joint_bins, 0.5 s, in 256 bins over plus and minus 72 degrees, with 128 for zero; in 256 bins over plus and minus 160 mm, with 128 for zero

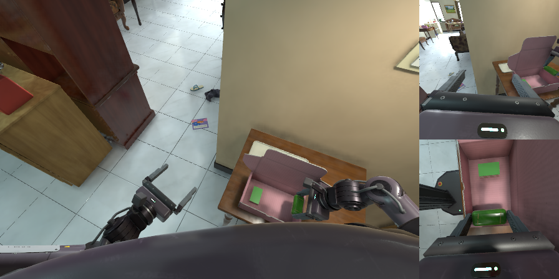R joints -42 43 18 106 -63 -22 11, 257 -359 897, 14 28 -95, 86 -52 -3, 79. L joints 41 60 -122 121 52 -5 -149, 352 62 1048, 70 -66 -25, -70 -71 -10, 110. Torso joints 926. Base. Camera 123 -10 1623, 54 -6 -84, -12 -99 0

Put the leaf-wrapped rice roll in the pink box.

131 129 122 129 133 126 130 181 128 128 128 128 128 128 128 255 127 128 128 128
